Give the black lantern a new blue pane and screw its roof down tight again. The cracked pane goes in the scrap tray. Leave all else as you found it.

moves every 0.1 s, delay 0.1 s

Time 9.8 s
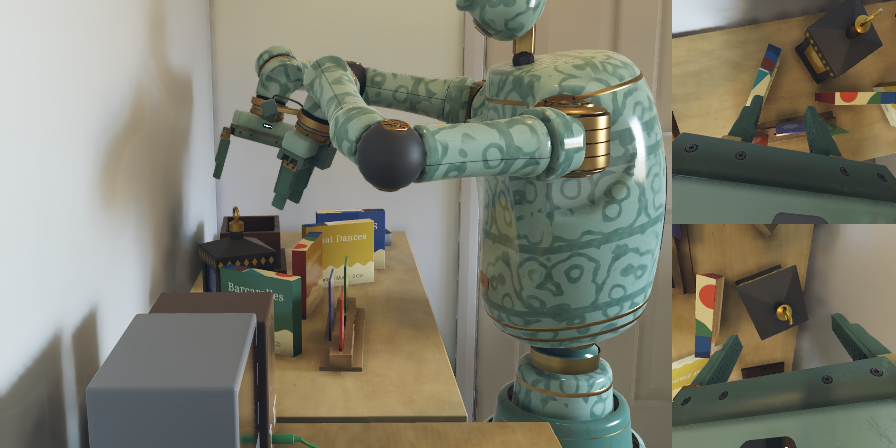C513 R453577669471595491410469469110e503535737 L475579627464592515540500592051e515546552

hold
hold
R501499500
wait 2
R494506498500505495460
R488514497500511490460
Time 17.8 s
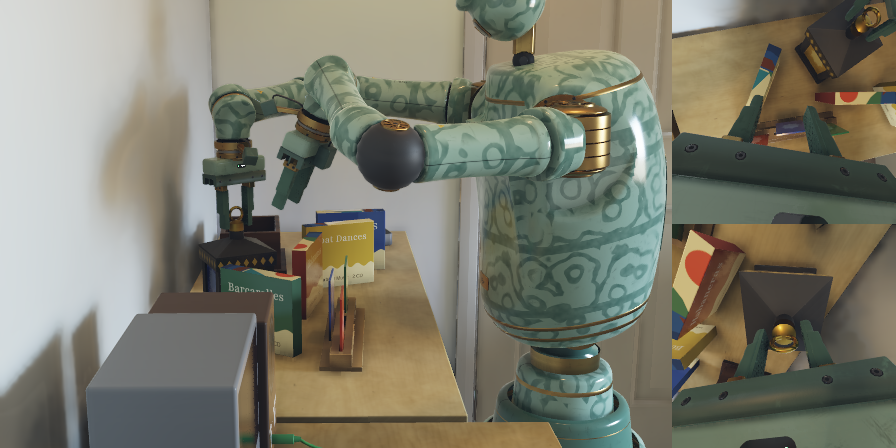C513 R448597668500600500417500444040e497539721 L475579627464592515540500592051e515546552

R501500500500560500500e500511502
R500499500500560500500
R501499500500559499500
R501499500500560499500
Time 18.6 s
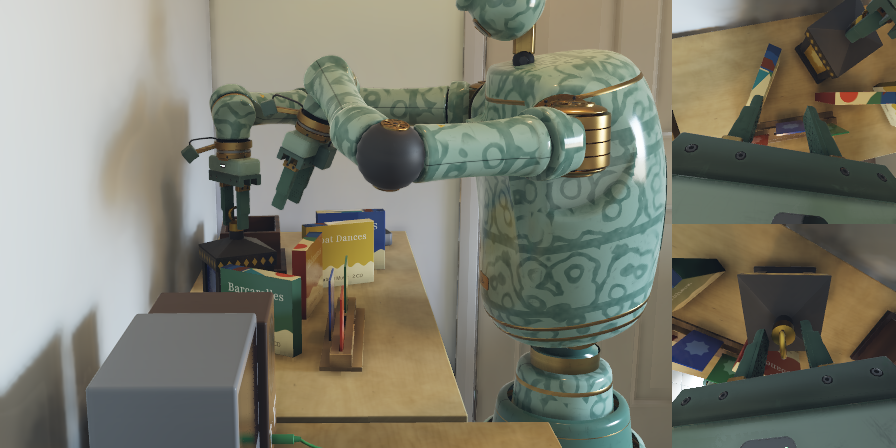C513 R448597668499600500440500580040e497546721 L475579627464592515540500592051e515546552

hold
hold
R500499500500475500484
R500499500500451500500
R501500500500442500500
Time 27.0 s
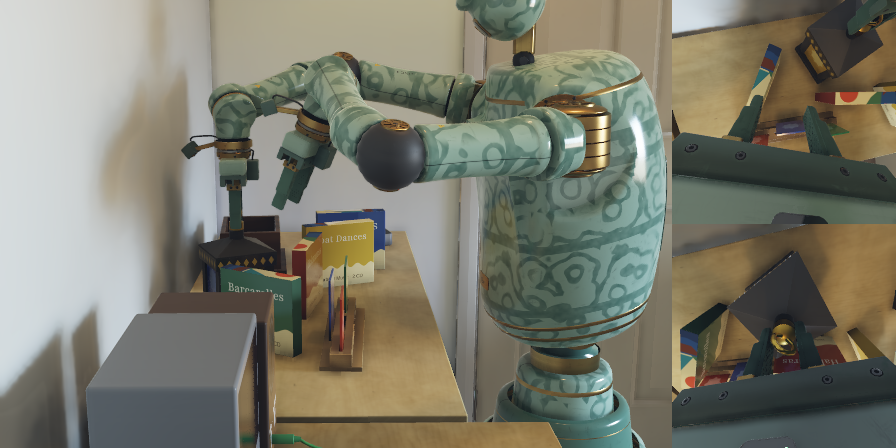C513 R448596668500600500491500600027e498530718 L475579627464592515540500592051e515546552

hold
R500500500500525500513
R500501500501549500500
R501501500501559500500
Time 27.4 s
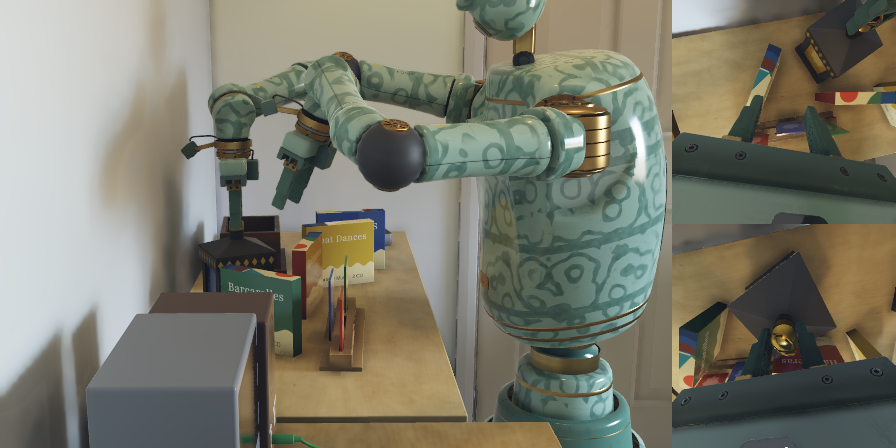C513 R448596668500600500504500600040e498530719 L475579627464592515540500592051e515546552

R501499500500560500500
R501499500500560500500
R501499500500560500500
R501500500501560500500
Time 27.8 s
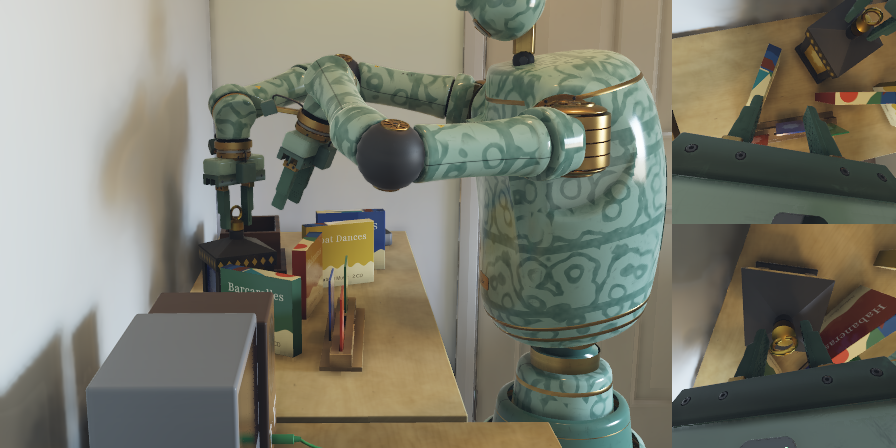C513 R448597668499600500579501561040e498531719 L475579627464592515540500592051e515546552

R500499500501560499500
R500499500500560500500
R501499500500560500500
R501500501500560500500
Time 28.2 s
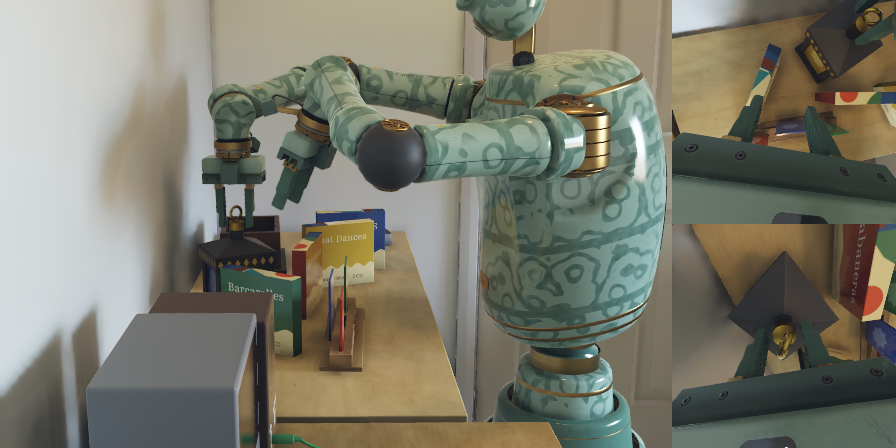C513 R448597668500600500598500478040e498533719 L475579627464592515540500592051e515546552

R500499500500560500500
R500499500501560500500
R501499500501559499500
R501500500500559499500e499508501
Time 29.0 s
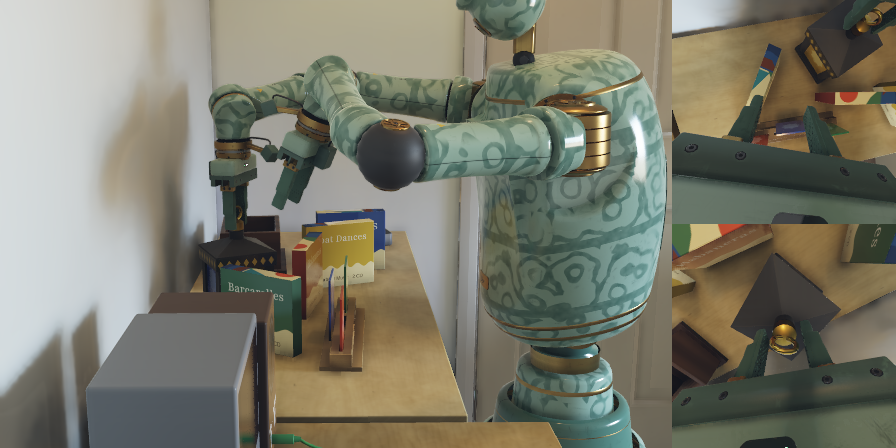C513 R448597668499600500460499409040e498537721 L475579627464592515540500592051e515546552

R501500500500559500500
R501500500500559500500
R500499500500560499500
R500499500500560499500
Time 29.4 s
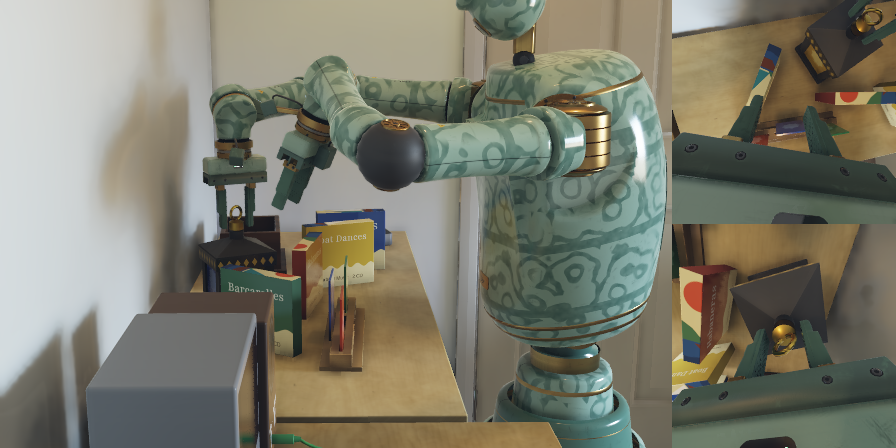C513 R448597668499600500404499473040e498539721 L475579627464592515540500592051e515546552

R501500500501560499500
R501499500501559500500
R501499500500556500500
R500499500500535500500
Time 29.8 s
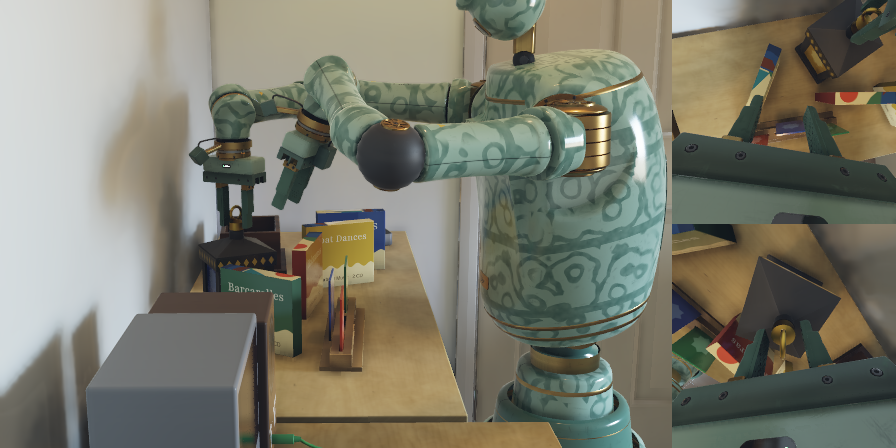C513 R448597668500600500418499557040e497542721 L475579627464592515540500592051e515546552

R500499500500513500500
hold
R501500500
R501500500500495500484
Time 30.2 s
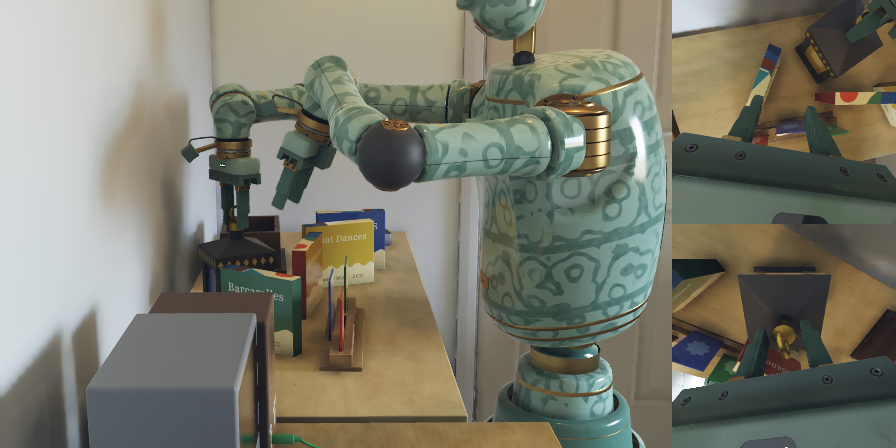C513 R448596668499600500440500580040e497543721 L475579627464592515540500592051e515546552

R501500500500475500500
R501499500500454500500
R500499501500443500500
R500499501500440501500
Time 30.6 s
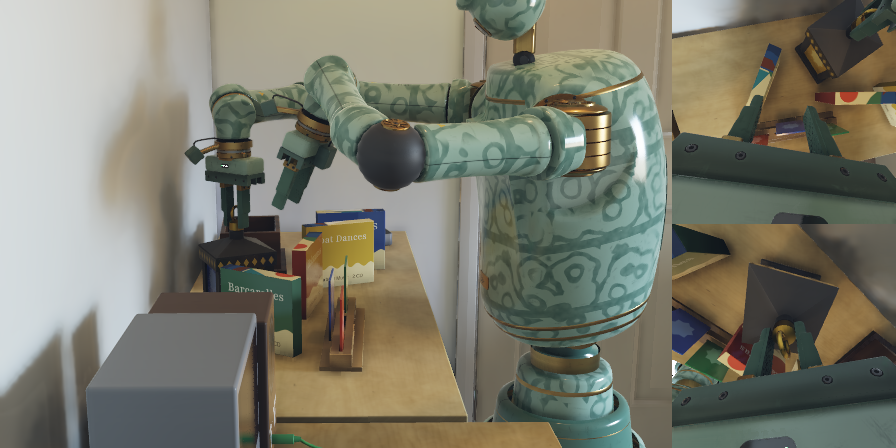C513 R448597668500600500416500555027e497542721 L475579627464592515540500592051e515546552

R500499500499440501500
R500499500499441500500
R500499500500441501500
R500499501500441501500
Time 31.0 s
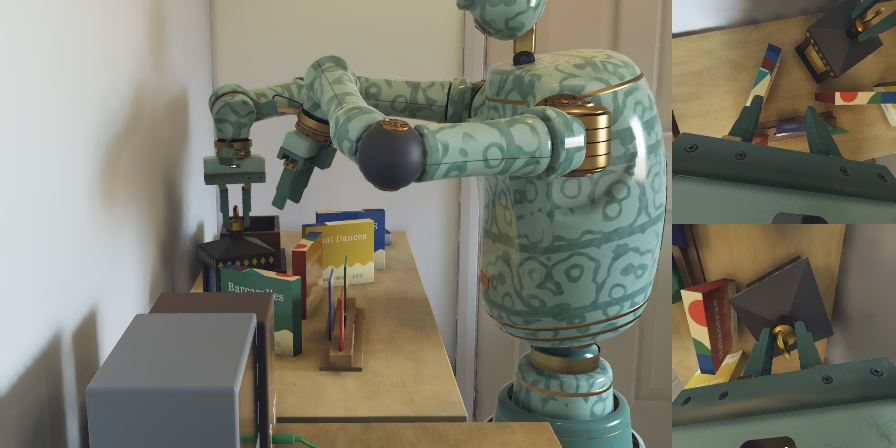C513 R448597668500600500404500471027e498539721 L475579627464592515540500592051e515546552

R500499501500440501500
R500499501500441501500
R500499500499441501500
R500499500499441501500
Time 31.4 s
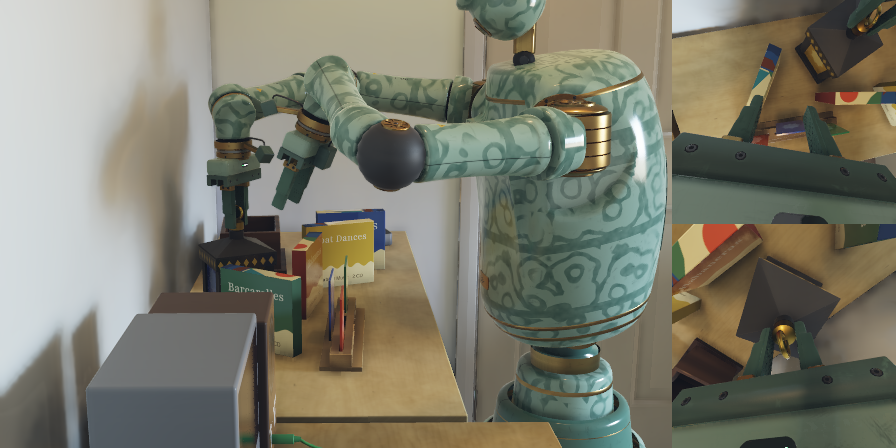C513 R448597668500600500461500408027e498536720 L475579627464592515539500592051e515546552

R501499500499440501500
R501499500499440501500
R501499500499440501500
R501499500499440501500
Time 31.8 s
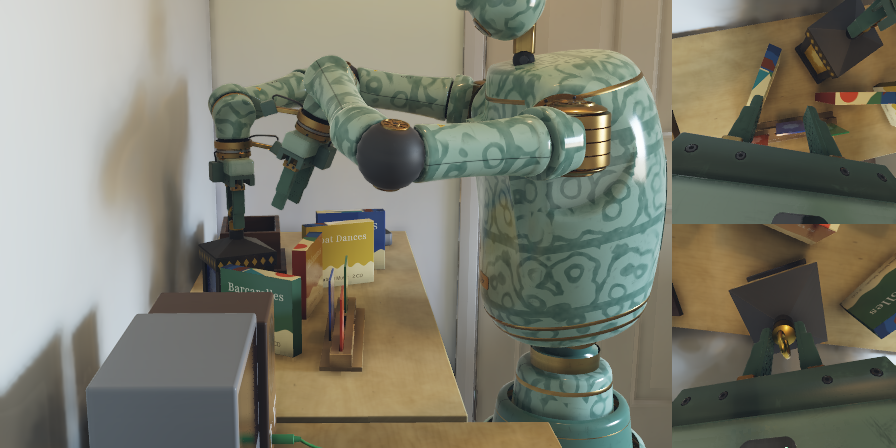C513 R448596668500600500546500411027e498534720 L475579627464592515540500592051e515546552

R501499500500441500500
R501499501500441500500
R501499500499440500500
R501500500499441500500
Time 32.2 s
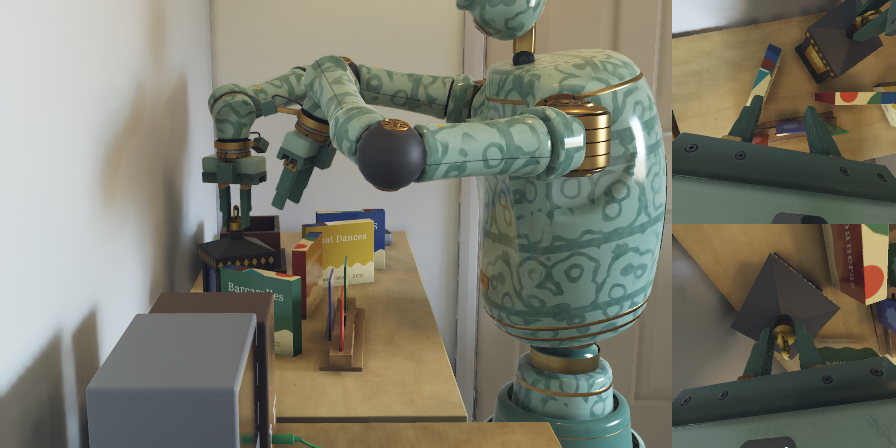C513 R448596668500600500598501479027e498532719 L475579627464592515540500592051e515546552

R501500500499441500500
R501499500499440501500
R501499501499441501500
R501498501500440500500
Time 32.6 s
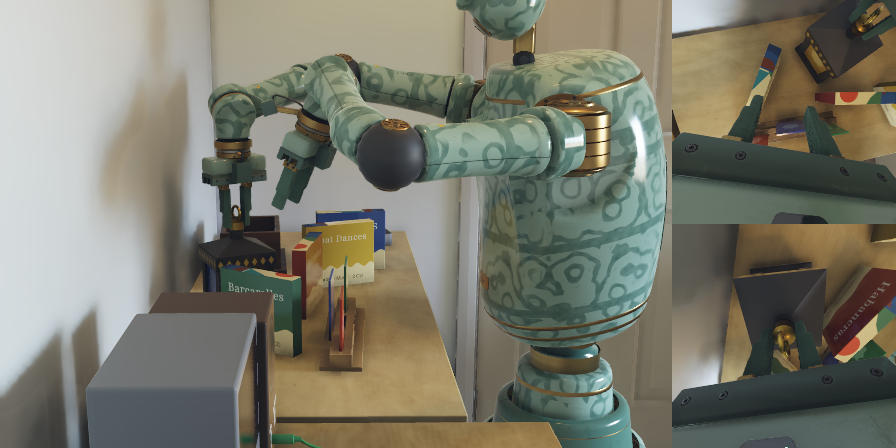C513 R448596668499600500579500561027e498531719 L475579627464592515540500592051e515546552

R501497500500440501500
R501497500499445501500
R501497500500465500500
hold
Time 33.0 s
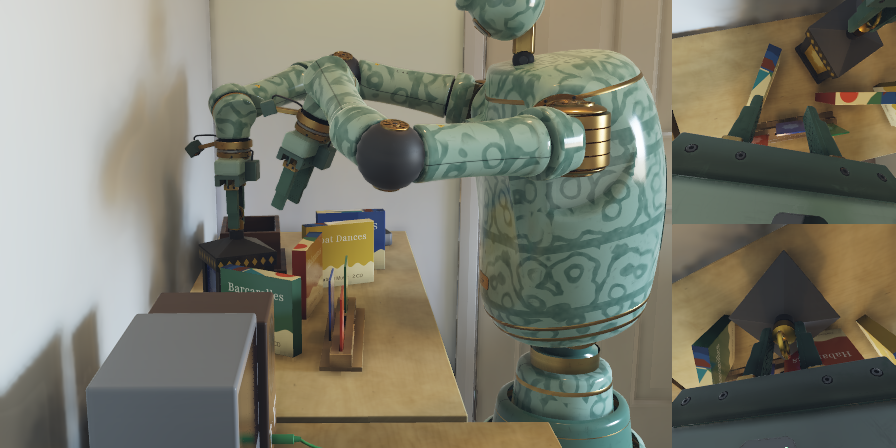C513 R448596668499600500506500600027e499530719 L475579627464592515540500592051e515546552

hold
hold
R500498501500524500513
R500498501500549500500
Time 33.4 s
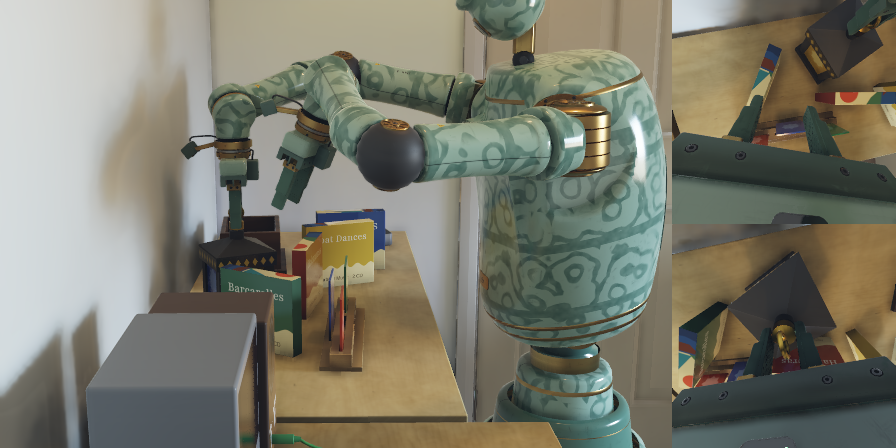C513 R448596668500600500494500600027e499530718 L475579627464592515540500592051e515546552

R501500500500559500500
R501502500501559500500
R501501500501560499500
R501499500500560500500
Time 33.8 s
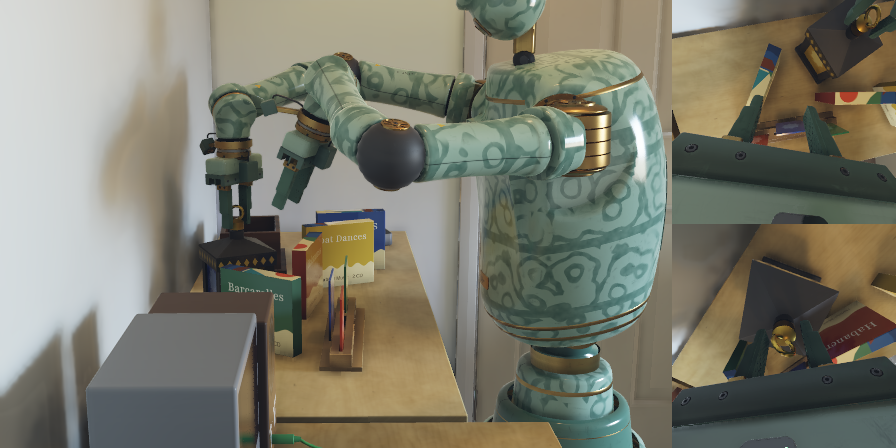C513 R448596668499600500565500576040e498530719 L475579627464592515540500592051e515546552

R501499500500560500500
R501500500500560500500
R500500500501559500500
R500499500501560499500e500507502
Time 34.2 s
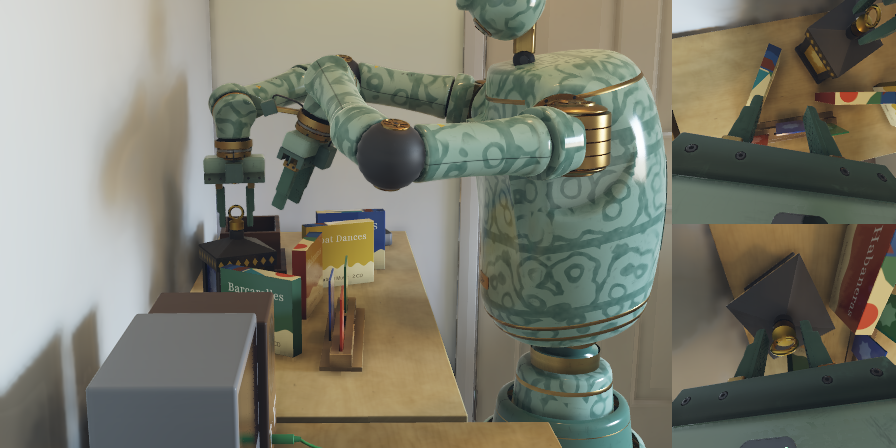C513 R448596668499600500600501498040e498532719 L475579627464592515540500592051e515546552

R501499500500560499500
R501500500500559500500
R501499500501559500500
R501499500501560500500
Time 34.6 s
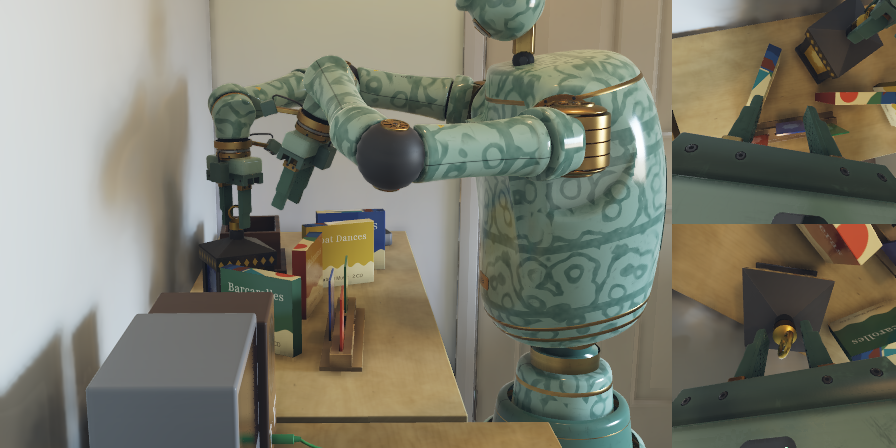C513 R448596668500600500562500422040e498534720 L475579627464592515540500592051e515546552

R500499500500560500500
R500500500500559500500
R500500500501560500500
R501499500501559499500
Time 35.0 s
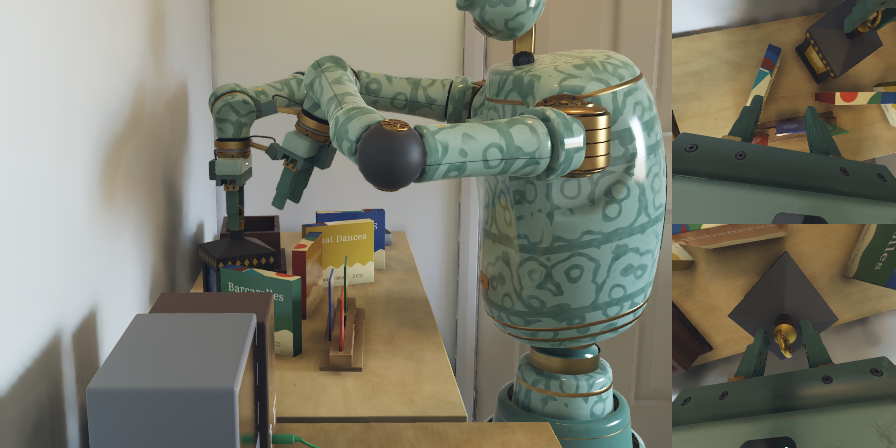C513 R448596668499600500469500405040e498537720 L475579627464592515540500592051e515546552

R501499500500559499500
R500499500500559500500
R501500500500559500500
R501499500501560500500
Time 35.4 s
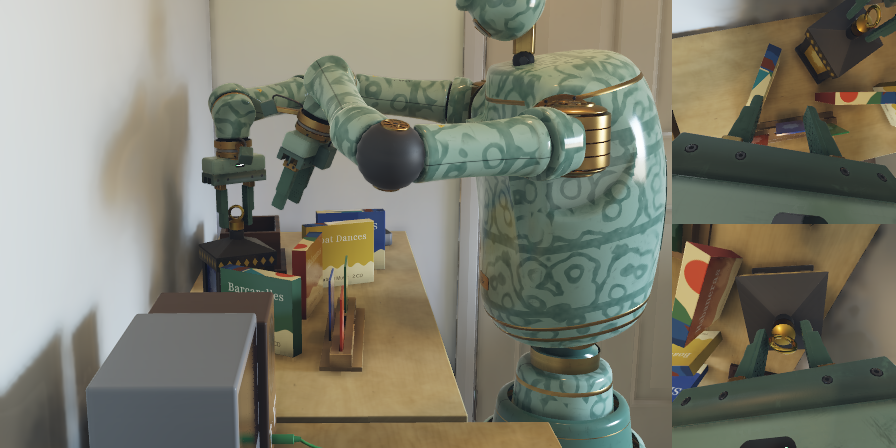C513 R448596668500600500412500453040e498538721 L475579627464592515540500592051e515546552

R501499500501559499500
R500499500500559499500
R500500500500559500500
R501499501500556500500
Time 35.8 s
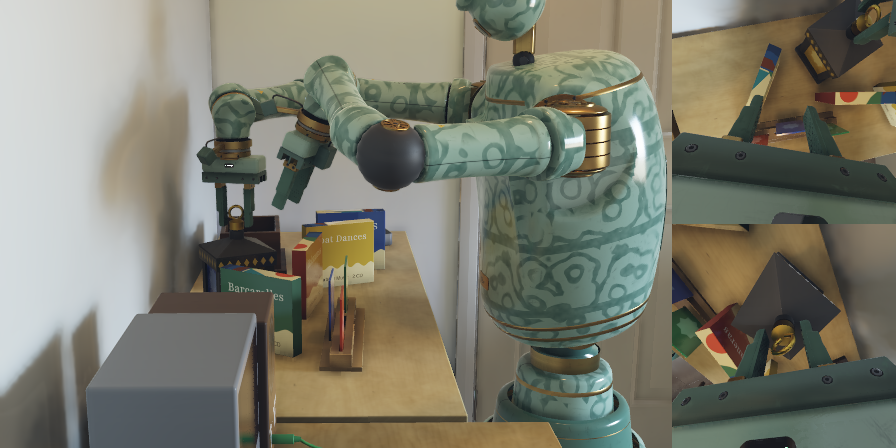C513 R448596668500600500407500537040e497541721 L475579627464592515540500592051e515546552

R501499500500535500500
hold
hold
hold
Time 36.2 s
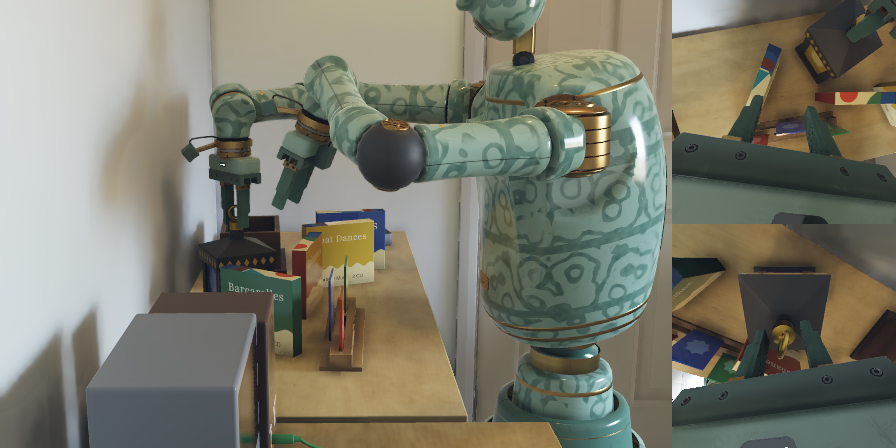C513 R448596668499600500439500580040e497543721 L475579627464592515540500592051e515546552

R501500500500476500484
R501500500500451500500
R500499501500441501500
R500499501500441501500
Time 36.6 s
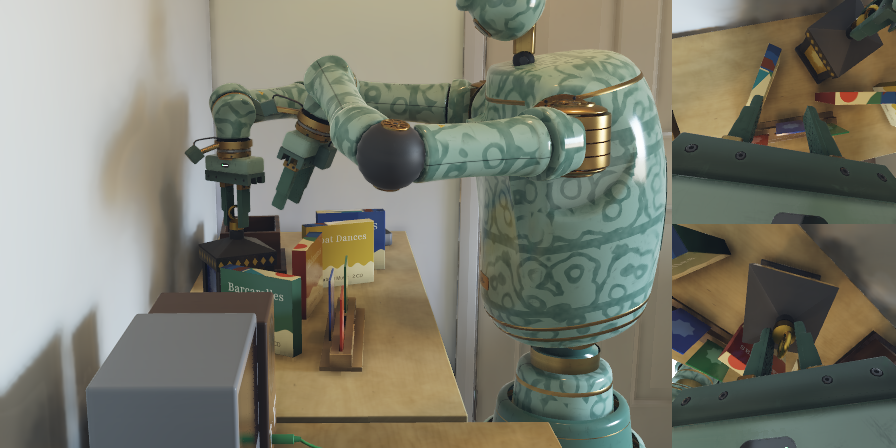C513 R448596668500600500416500554026e497541721 L475579627464592515539500592051e515546552

R500499501500441500500
R500499501500441500500
R500499501499440501500
R500499501499441501500
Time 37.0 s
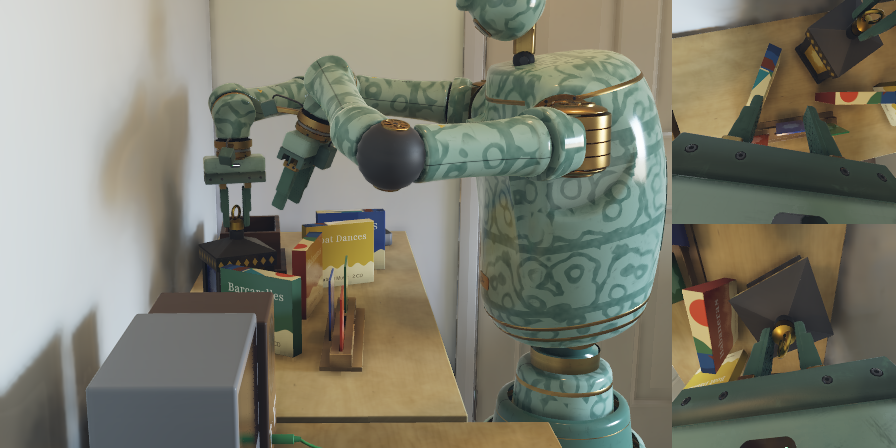C513 R448596668500600500405500470026e497538720 L475579627464592515539500592051e515546552

R500499501500441501500
R500499501500441501500
R500499501499440501500
R500500501499441501500
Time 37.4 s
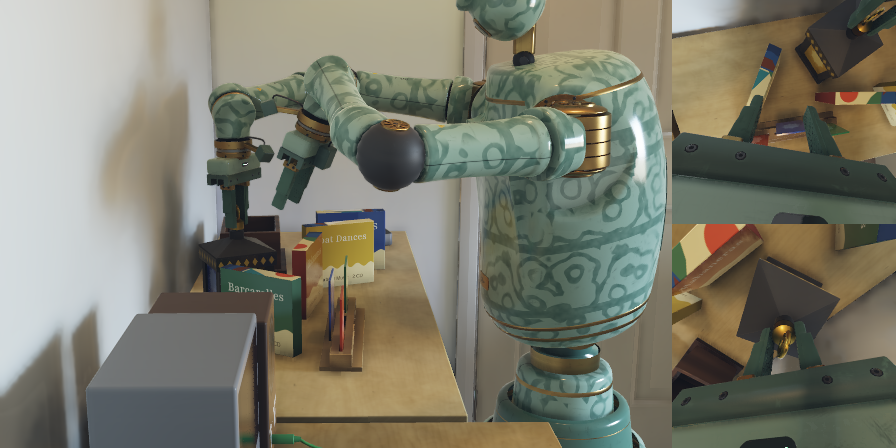C513 R448596668500600500462500408026e498536720 L475579627464592515540500592051e515546552

R500500500499441501500
R500500500499440501500
R500500500499440501500
R500500500499440501500
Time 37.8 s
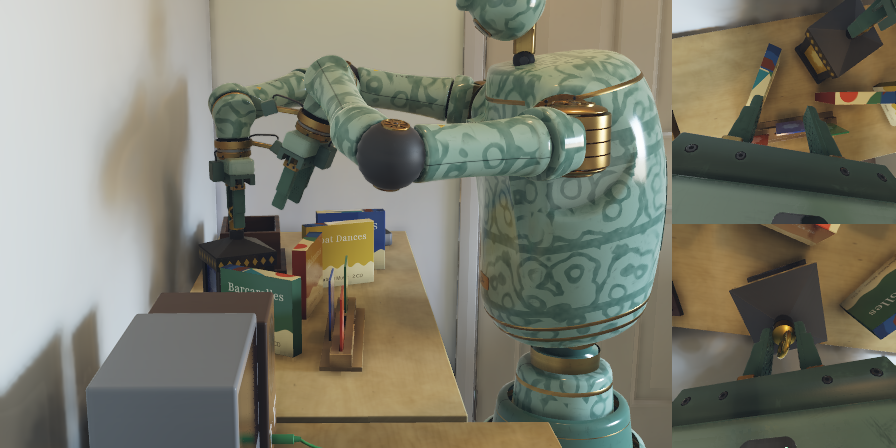C513 R448596668500600500546500411026e498534720 L475579627464592515540500592051e515546552

R500500501499440500500
R500500500499441500500
R500500500499440501500
R500500500499441501500
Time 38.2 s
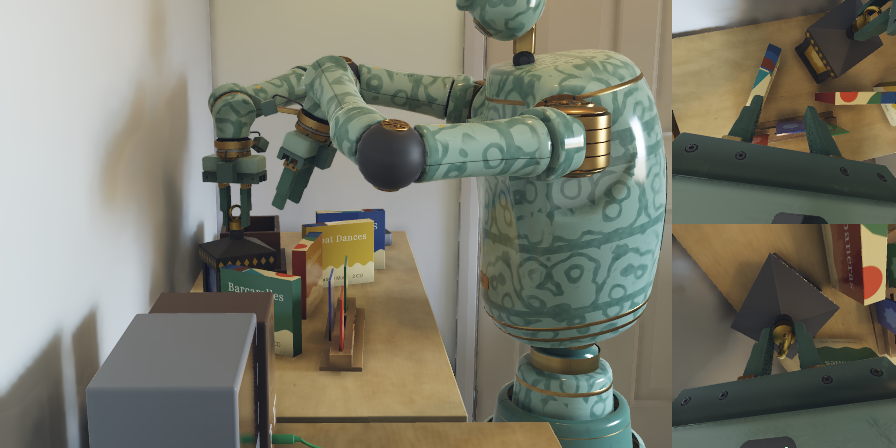C513 R448596668500600500598500479026e498532719 L475579627464592515540500592051e515546552

R500500500500441500500
R500499500500441501500
R500499500499440501500
R501498500499441501500
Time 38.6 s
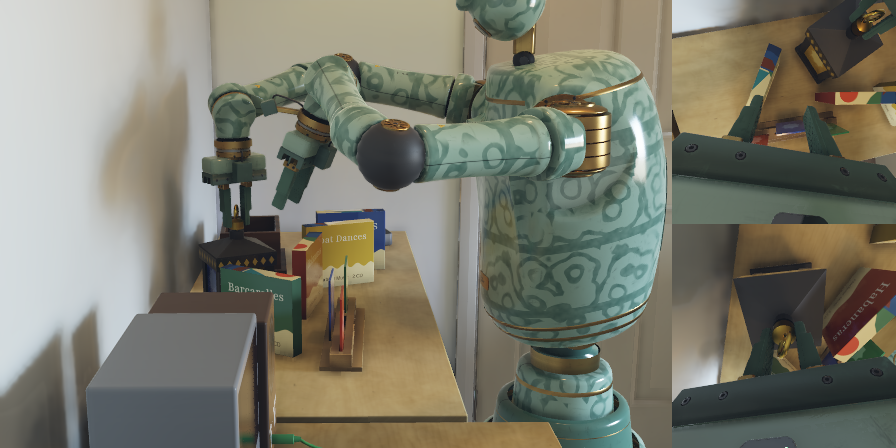C513 R448596668500600500579500562026e498531719 L475579627464592515540500592051e515546552

R501498500500441501500
R501497500500444501500
R501497500499464500500
hold
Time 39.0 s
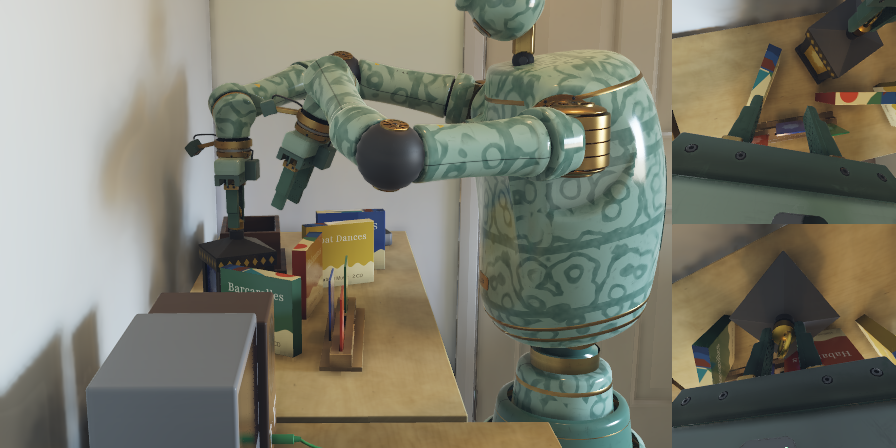C513 R448596668499600500505500600026e499529718 L475579627464592515539500592051e515546552

R501497500500498500500
hold
hold
R501498501500524500513
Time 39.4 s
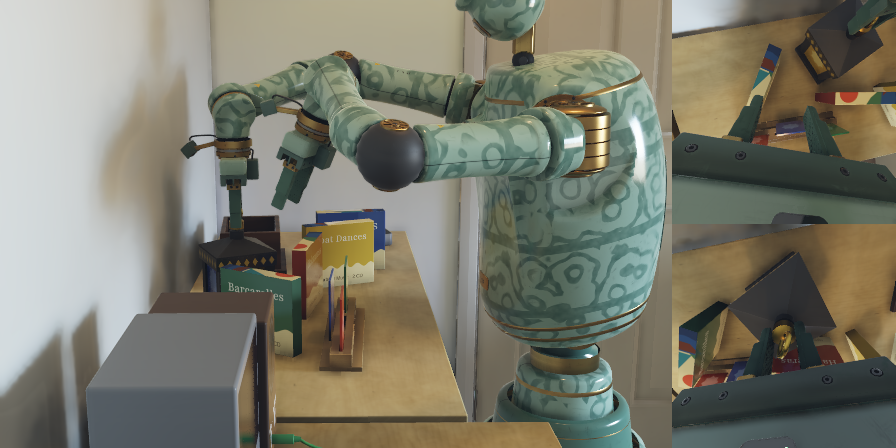C513 R448596668500600500493500600026e499529718 L475579627464592515540500592051e515546552

R501499501500547500500
R501500500500557500500
R501502500501558500500
R500501500501558499500
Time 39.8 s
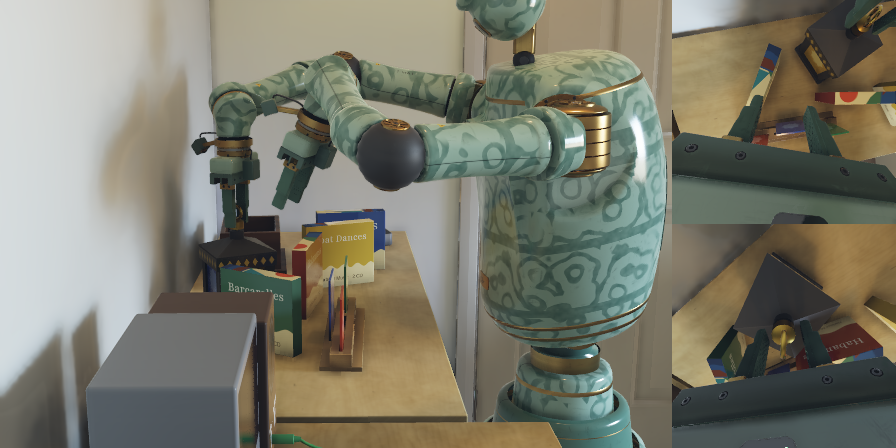C513 R448596668499600500546501589039e499530719 L475579627464592515540500592051e515546552

R500500500500557500500
R501499500500558500500
R501499500500558500500
R500499500500558500500
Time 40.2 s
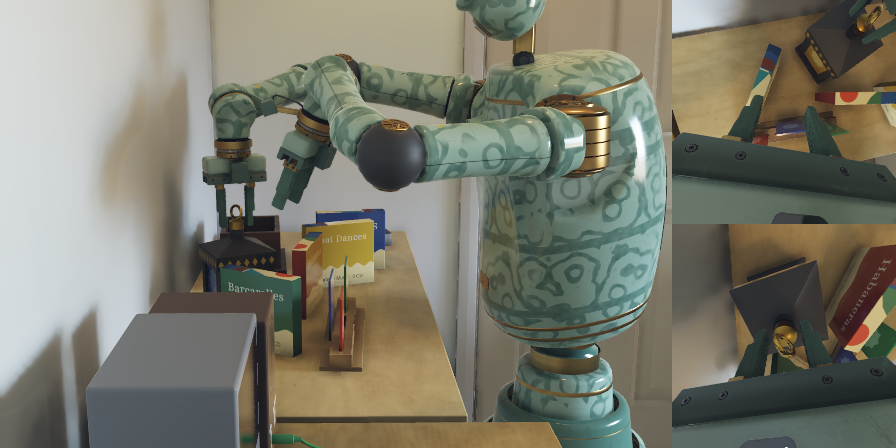C513 R448596668499600500597500524039e498531719 L475579627464592515540500592051e515546552

R500500500500558500500
R501500500500558499500
R501499501501557499500
R501499500501557500500e500507503
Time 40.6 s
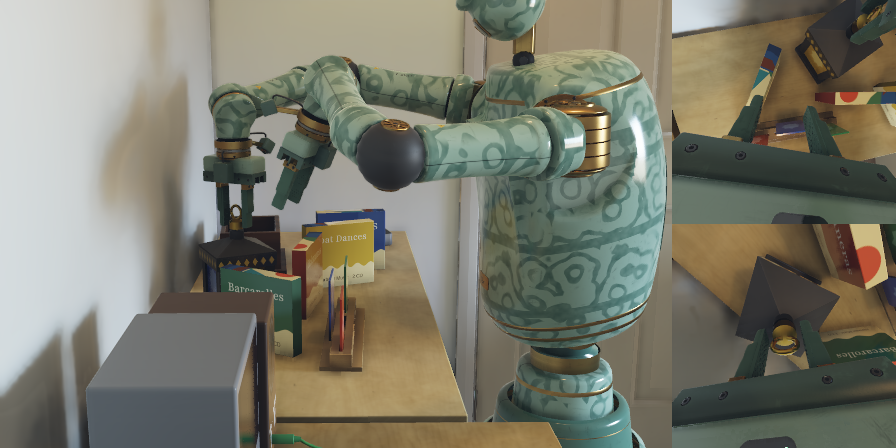C513 R448596668500600500582500442039e498533720 L475579627464592515540500592051e515546552

R501499500500554500500
R501500500500534500500
R500499500500512500500
hold
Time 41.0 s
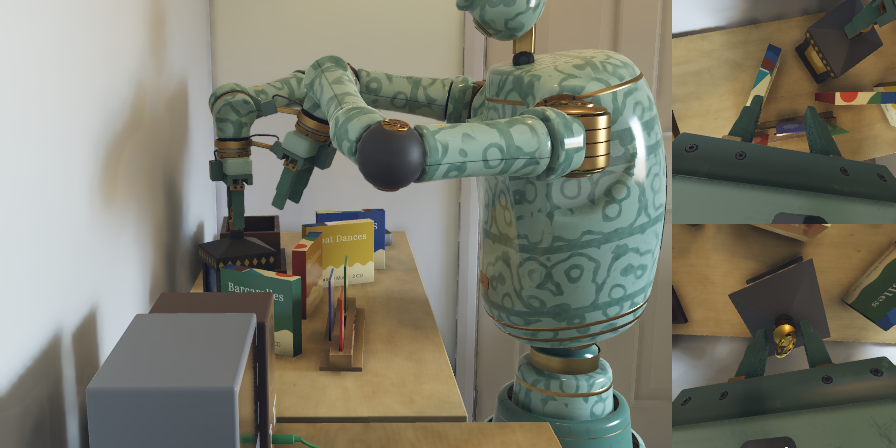C513 R448596668499600500525500403039e498535720 L475579627464592515540500592051e515546552

hold
R501499500500477500484
R501499500500453500500
R501499500500443501500
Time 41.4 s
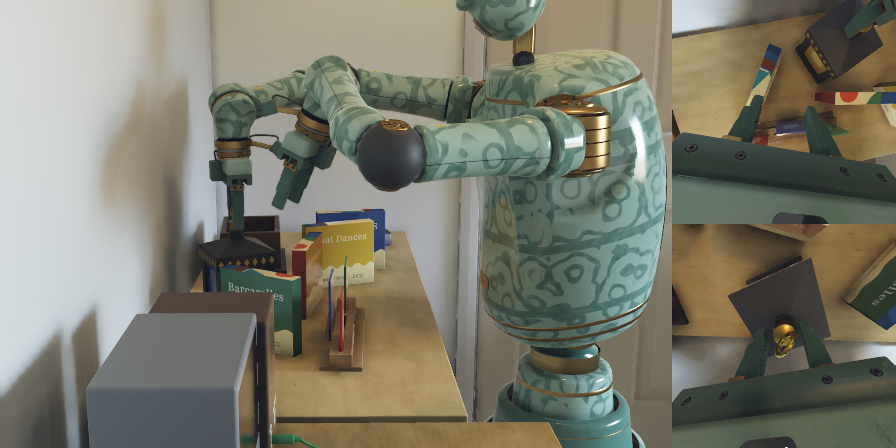C513 R448596668500600500535500406030e498535720 L475579627464592515540500592051e515546552

R500499501499444501500
R500499501499443500500
R500499501500443500500
R500499500500443501500
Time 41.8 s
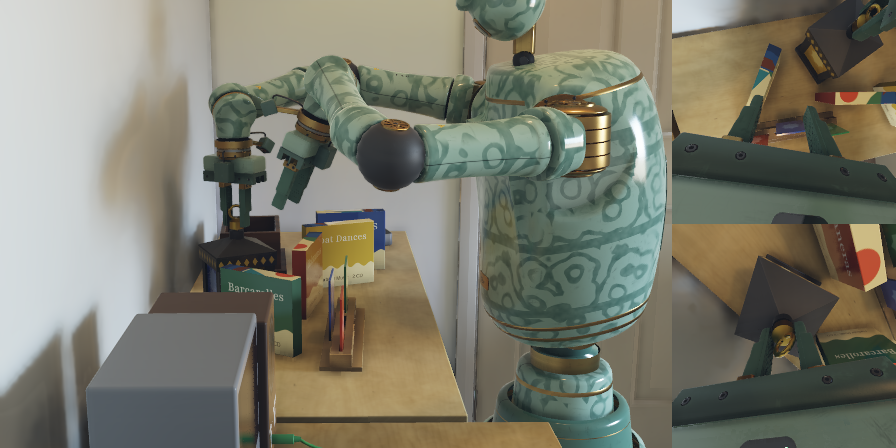C513 R448596668500600500593500463027e498533720 L475579627464592515539500592051e515546552

R500499500499443500500
R501499501499443500500
R501499501500443501500
R500499500500443501500
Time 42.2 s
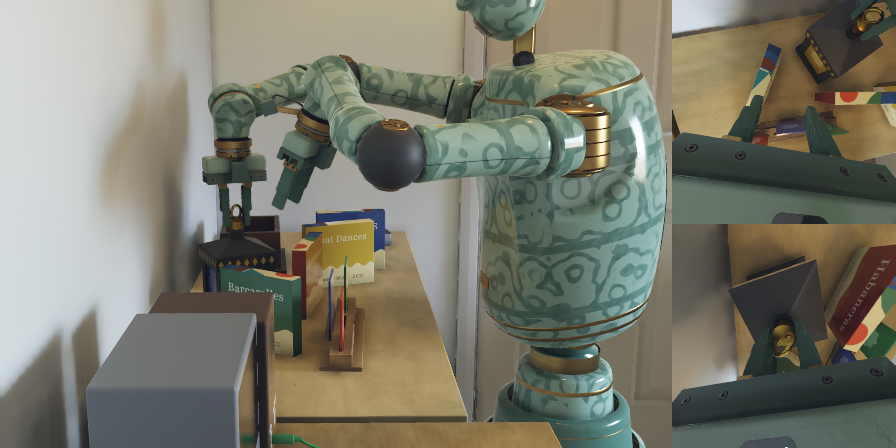C513 R448596668500600500590500544027e498531719 L475579627464592515540500592051e515546552

R500498500500443500500
R500497500500443500500
R500497500499447501500
R501498501499466501500
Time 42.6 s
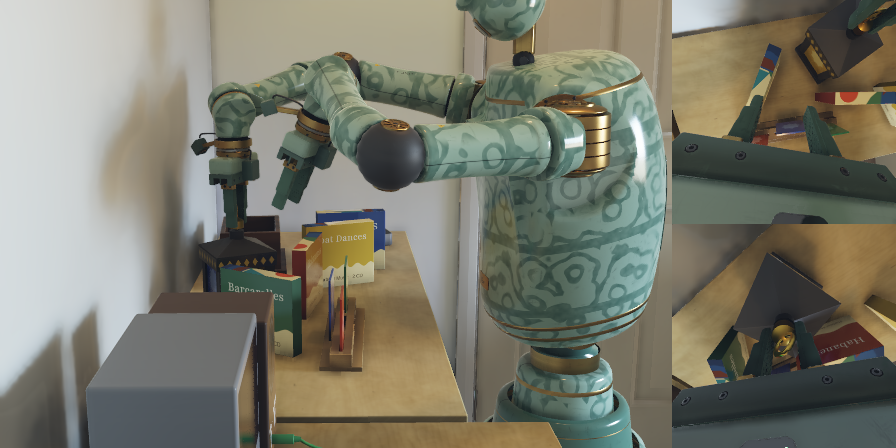C513 R448596668500600500527500596027e498530718 L475579627464592515540500592051e515546552

R501499501500487500500
hold
hold
R501492500
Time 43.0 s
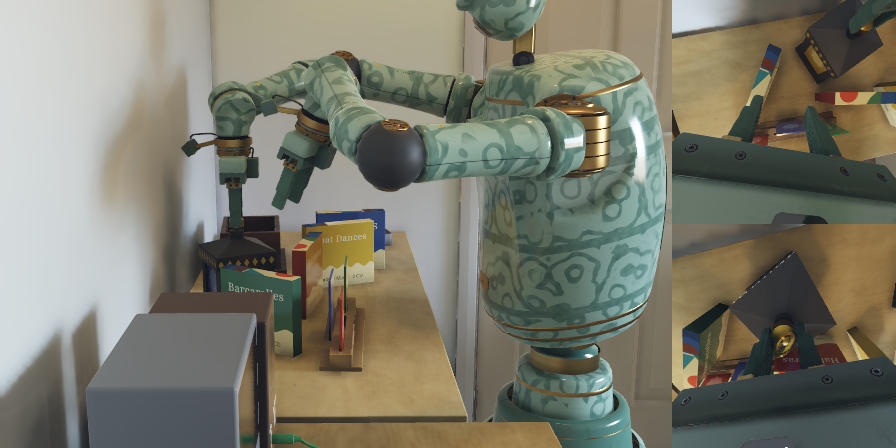C513 R448595668500600500497500600027e499529719 L475579627464592515540500592051e515546552

R502484501500500501500
R511480504499502503500
R521481508498504505500
R532488514497510510500
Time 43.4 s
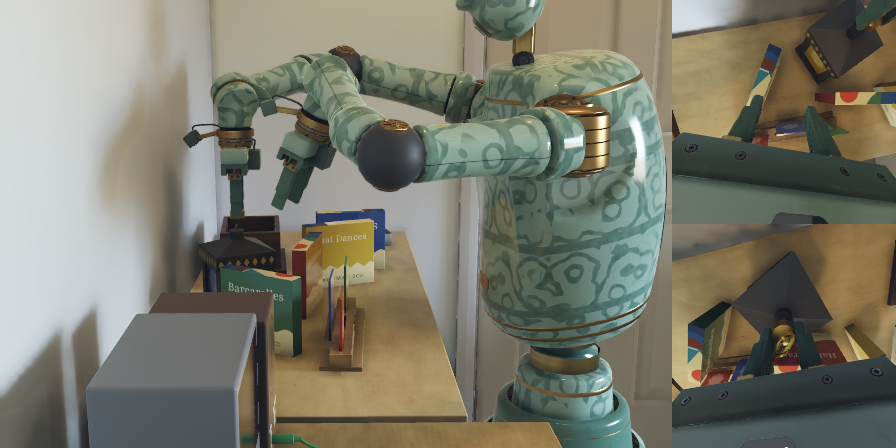C513 R449590669498600499498500600027e500526721 L475579627464592515540500592051e515546552

R539496517494515515500
R544503518492519516500
R545507517491521513500 L500499501500500500497
R547510517492522507500 L497501506
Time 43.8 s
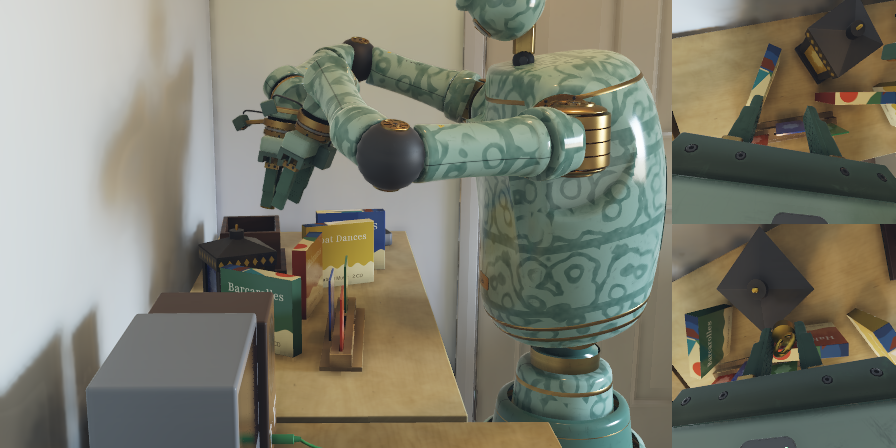C513 R464588675477597494517510598027e508523742 L475579627464592515540500592051e515546552

R548512518493522501500 L493502513
R548515520494522497500 L488504520500501500500
R548517520495523495500 L485505526500503500500
R549520519497523490500 L483505530500504501500
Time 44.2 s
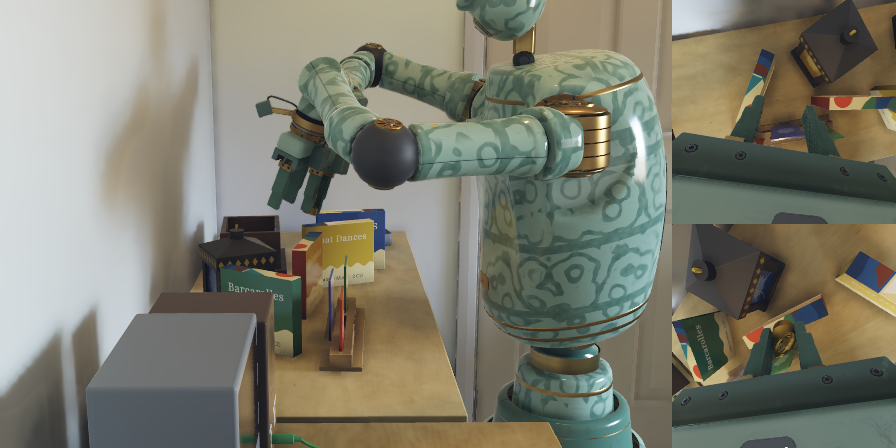C513 R484593682469595492546522586027e516527756 L472580632465592516540500592048e513546557

R548523518499522486500 L482505531500503501500
R542527516500521484500 L482505531500503501500
R536532514501519483500 L482506532501504500500
R523539508502515485500 L481506532501504501500
